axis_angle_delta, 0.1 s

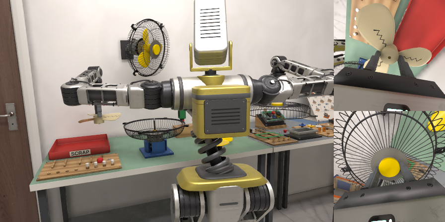R 327 -434 237, 0 0 -100, 65 76 0, 54. L 377 487 218, -1 -1 -100, 93 37 -1, 50. Base. Camera -820 245 407, 98 -9 -16, -9 -99 -4

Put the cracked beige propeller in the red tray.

right position: 0.0 0.0 0.1; gripper: 4.4
left position: 3.0 4.1 -2.1; rotation: 0.10 -0.08 -0.99 4.1; gripper: 4.0
base: 0.0 0.0 0.0
